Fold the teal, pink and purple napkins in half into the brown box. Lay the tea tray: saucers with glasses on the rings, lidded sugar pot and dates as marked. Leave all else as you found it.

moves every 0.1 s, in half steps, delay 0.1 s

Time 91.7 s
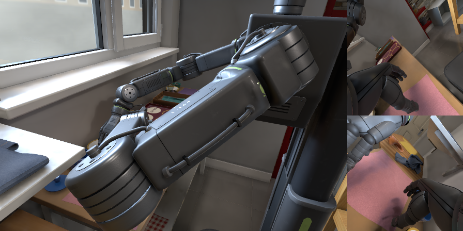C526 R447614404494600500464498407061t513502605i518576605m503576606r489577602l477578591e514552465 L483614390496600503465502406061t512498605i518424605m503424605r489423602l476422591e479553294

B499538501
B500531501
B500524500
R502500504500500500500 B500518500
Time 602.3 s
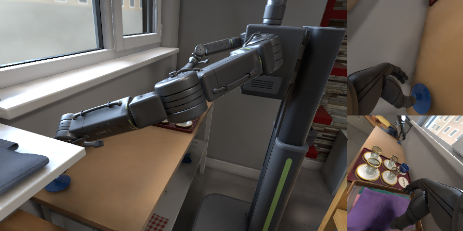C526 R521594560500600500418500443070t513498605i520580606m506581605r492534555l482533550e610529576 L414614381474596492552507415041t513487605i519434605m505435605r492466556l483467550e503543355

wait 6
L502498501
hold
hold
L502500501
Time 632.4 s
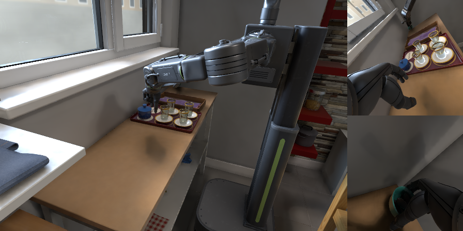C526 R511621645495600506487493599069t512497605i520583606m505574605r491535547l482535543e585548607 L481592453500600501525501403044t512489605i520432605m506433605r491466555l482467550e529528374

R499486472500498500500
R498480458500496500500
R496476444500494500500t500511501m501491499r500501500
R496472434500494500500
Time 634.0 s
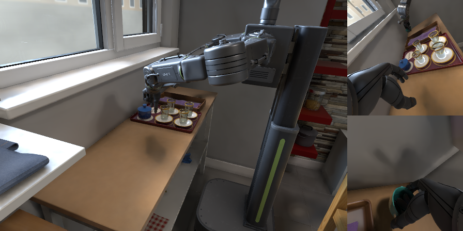C526 R501611598494600506474493596066t513499605i520582606m506574606r491536547l482535543e572537604 L481592453500600501525501403044t512489605i520432605m506433605r491466555l482467550e529527374

R467492396498490499500e418458452
R465494395498490499500e416462442
R464496393498490499500e413460432
R464498393500490500500e414460425
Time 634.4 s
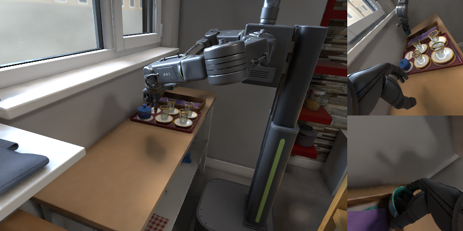C526 R495610580495600505468493595066t513499605i520582606m506574606r491536547l482535543e559530596 L481592453500600501525501403044t512489605i520432605m506433605r491466555l482467550e529527374

R463498395500490500500e417460421
R463496395500490500500e424464413
R461494396500490500500e429470409
R461496396500490500500e436476407
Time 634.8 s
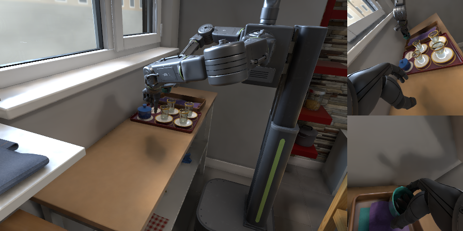C526 R489610566494600505464493593066t513499605i520582606m506574606r491536547l482535543e547525583 L481592453500600501525501403044t512489605i520432605m506433605r491466555l482467550e529527374

R462498399499490502500e445488411
R464498403499492502500e454500419
R466502410499494502500t501508501i499495501m499492499e461512424
R468504417
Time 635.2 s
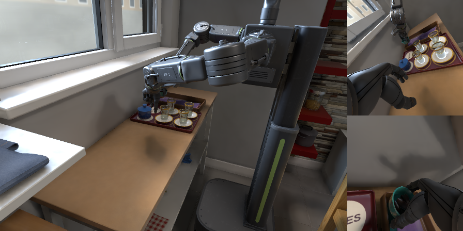C526 R482610549494600505459493591066t513499605i520582606m505573606r491536547l482535543e539524570 L481592453500600501525501403044t512489605i520432605m506433605r491466555l482467550e529527374

R469506425500496500500
R470508434
R471510439
R473512444
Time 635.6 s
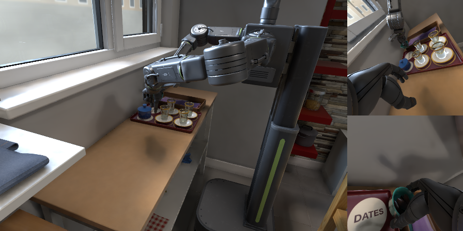C526 R477612539494600505458493591066t513499605i519582606m504573606r491536547l482535543e535527561 L481592453500600501525501403044t512489605i520432605m506433605r491466555l482467550e529527374

R478516453e491546460
R484520462t499508501e495552468
R490526474e500554480
R495530484499500502500e502548484
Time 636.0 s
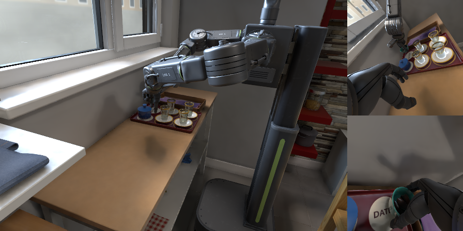C526 R474615533494600505458493591066t513499605i519582606m504573606r491536547l482535543e534534555 L481592453500600501525501403044t512489605i520432605m506433605r491466555l482467550e529527374

R497530490e503544487
R498528493
R499522494
R501516498
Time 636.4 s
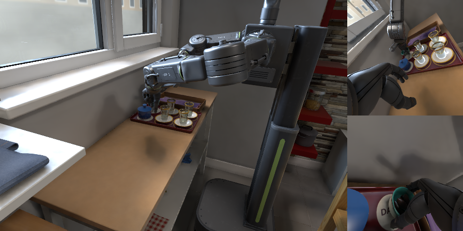C526 R474619531494600505458493591066t513499605i519582606m504573606r491536547l482535543e535540553 L481592453500600501525501403044t512489605i520432605m506433605r491466555l482467550e529527374

hold
R502502501
hold
hold
Rt498508501m501493499
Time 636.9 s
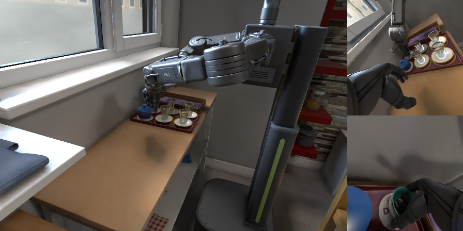C526 R473621531494600505458493591066t513499605i519582606m504573606r491536547l482535543e535541553 L481592453500600501525501403044t512489605i520432605m506433605r491466555l482467550e529527374

hold
hold
hold
R504498501
Rt501508502i500496501
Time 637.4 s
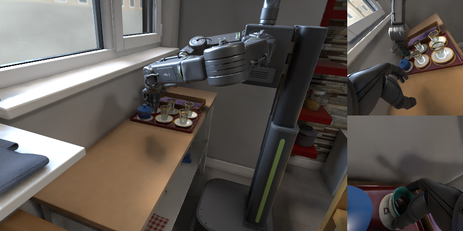C526 R473621531494600505458493591066t511499605i519582606m505573606r491536547l482535543e535541553 L481592453500600501525501403044t512489605i520432605m506433605r491466555l482467550e529527374

hold
R503498502
hold
hold
R503500502
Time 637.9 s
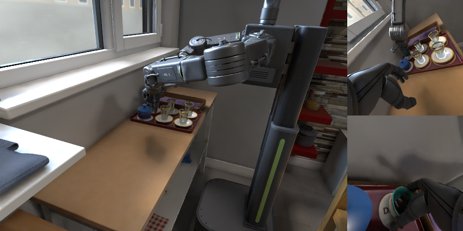C526 R474621531494600505458493591070t512496605i520583606m505574606r491536547l482535543e535541553 L481592453500600501525501403044t512489605i520432605m506433605r491466555l482467550e529527374

R503504502500496500500e503514502
R503510502500494500500e505518504
R503512502500492500500e507520508
R503514502500490500500e507518508
R503514502
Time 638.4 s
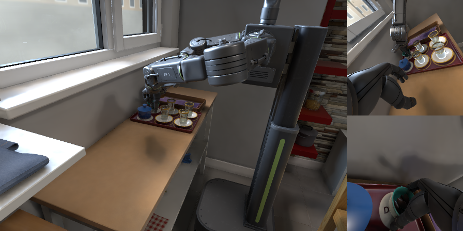C526 R474623531494600504455493589070t512496605i520583606m505574606r491536547l482535543e536543554 L481592453500600501525501403044t512489605i520432605m506433605r491466555l482467550e529527374

R504512501500494500500
R503510502t502511502
R502508501
R502508501e506516499
